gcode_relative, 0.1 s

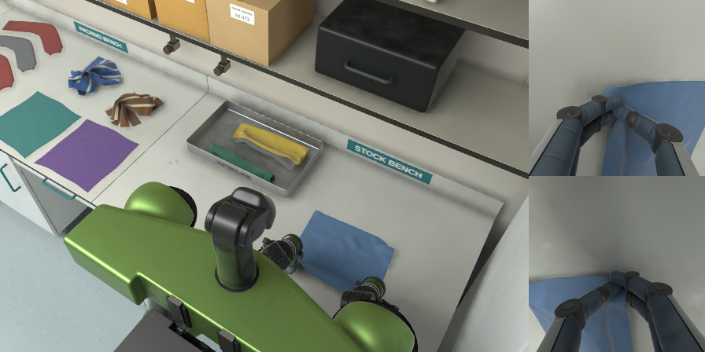R 455 -129 30, 26 1 -97, -97 3 -26, 0, tips 0 -4 144, 12 0 145, -12 4 147. L 449 127 29, 26 1 -97, 96 7 26, 0, tips 0 4 142, 12 -2 143, -12 -7 145. Base. Camera -272 -265 1437, 52 36 -77, 56 -83 -1

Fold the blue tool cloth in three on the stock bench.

T1 G91 G1 X-0.5 Y0.0 Z-0.9 A-0.1 B0.2 C0.0 S0.0
T2 G91 G1 X-0.6 Y0.0 Z-0.9 A-0.1 B0.2 C0.0 S0.0
